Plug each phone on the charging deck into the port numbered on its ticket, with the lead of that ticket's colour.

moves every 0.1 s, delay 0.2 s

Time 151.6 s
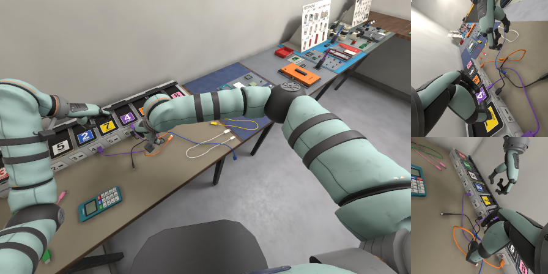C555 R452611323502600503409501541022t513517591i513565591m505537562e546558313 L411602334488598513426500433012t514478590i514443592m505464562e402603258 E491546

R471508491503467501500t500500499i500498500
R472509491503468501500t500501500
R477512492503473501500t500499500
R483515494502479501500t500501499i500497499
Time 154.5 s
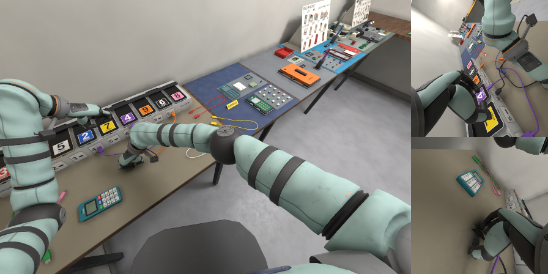C555 R430643314496599509409500459012t514522590i514556591m505537562e516575296 L411602334488598513426500433012t514478590i514443592m505464562e403604259 E491546

Rt501502501i500499502
Rt501505500i501496501
Ri500496501
Ri500495501
hold
Ri501496501
Rt500496500i501495500
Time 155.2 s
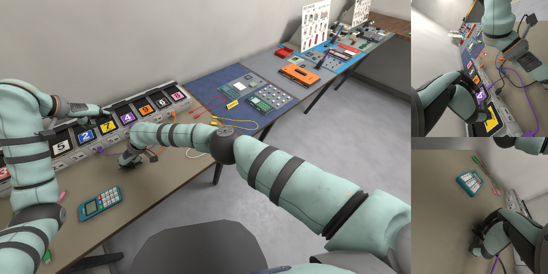C555 R430643314496599509409500459007t515526590i515554591m505537562e516575296 L411602334488598513426500433012t514478590i514443592m505464562e403604259 E491546

hold
hold
Ri500496501
hold
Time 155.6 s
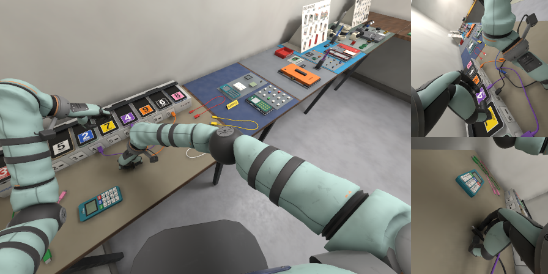C555 R430643314496599509409500459007t515525590i515552591m505537562e516575296 L411602334488598513426500433012t514478590i514443592m505464562e403604259 E491546

Ri500496501
Ri501496501
hold
Ri501496500
Ri500496500
Ri500496500
Ri500496501
Ri500496501
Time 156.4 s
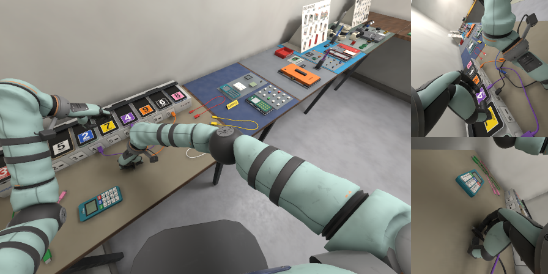C555 R430643314496600509409500459007t515523590i516548591m505537562e516575296 L411602334488598513426500433012t514478590i514443592m505464562e403604259 E491546

hold
Ri500497500
Rt500503499i501498499
Rt500506498i501495497m500500497
Rt500508497i501494496
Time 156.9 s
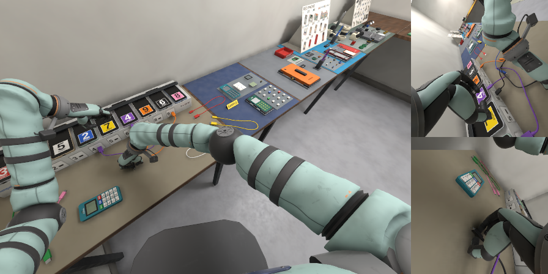C555 R430643314496600509409500459006t515523590i516546591m505537562e516575296 L411602334488598513426500433012t514478590i514443592m505464562e403604259 E491546

Rt500507498
R502498499i501495499m500500497
R502495499i501494499
R505491497500501500500t501505498m500500497
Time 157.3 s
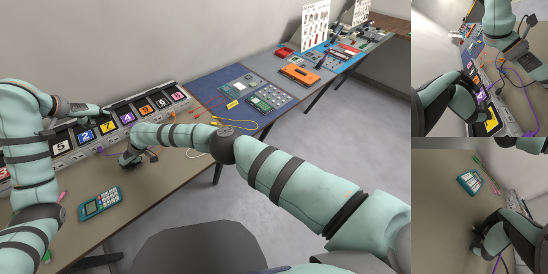C555 R430643314496599509409500459000t515528589i516544589m505537559e516575295 L411602334488598513426500433012t514478590i514443592m505464562e403604259 E491546

R508488494500503501500t501506498i501493497m500500497
R513486488501505501500t501507498i501492496
R519485483500506500500m500500498
R523485480500507500500
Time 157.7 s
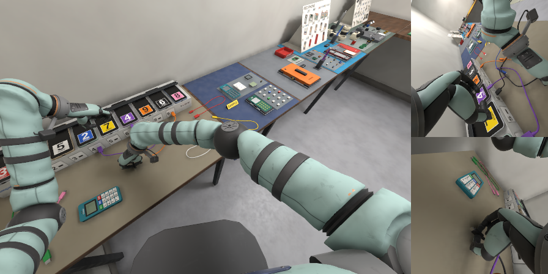C555 R432641313496599509408500461000t514528589i516543591m505537556e520573299 L411602334488598513426500433012t514478590i514443592m505464562e403604259 E491546

R524486478500508500500t501508497m500501498e514462516
R524486478499508500500e509458511
R524486478499508499500e508464507
R525485478499508499500
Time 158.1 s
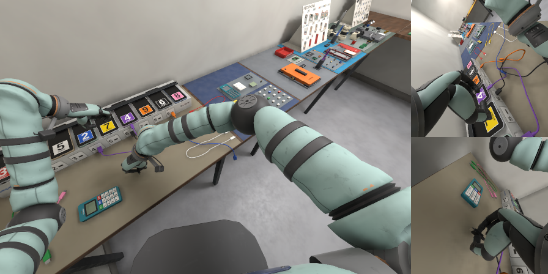C555 R440635305496599511404499471000t514528590i516542591m505537554e528558308 L411602334488598513426500433012t514478590i514443592m505464562e403604259 E491546

R524484479499509499500
R523482481499511500500
R521479483500512500500
R519476484500512500500
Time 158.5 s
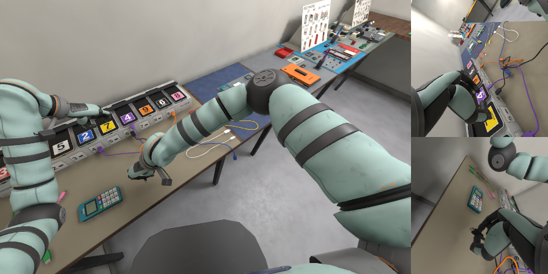C555 R450629296498599510401500484000t514528590i516542592m505538553e535549311 L411602334488598513426500433012t514478590i514443592m505464562e403604259 E491546

R519476484500513500500
R519476485500513500500
R519476485500513500500
R520477485499513499500
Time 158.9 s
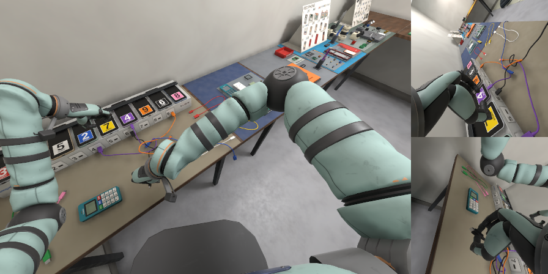C555 R459620289500599511400499503000t514528590i516542592m505538553e544548313 L411602334488598513426500433012t514478590i514443592m505464562e403604259 E491546

R519478486499512499500
R515482488500509500500t502507497i501492494
R510487491500506500500
R506493496500504500500
